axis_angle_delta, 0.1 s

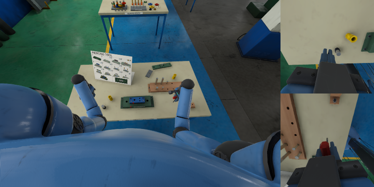R 480 -238 138, 0 1 -100, -91 -42 0, 21. L 395 479 145, 0 0 -100, -2 -100 0, 5. Base. Camera 94 11 875, 46 8 -88, 16 -99 0

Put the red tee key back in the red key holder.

right position: 0.5 -6.3 0.0; rotation: -0.11 -0.02 -0.99 4.5; gripper: 0.8
left position: 0.0 0.0 0.0; gripper: 0.8
base: 0.0 0.0 0.0
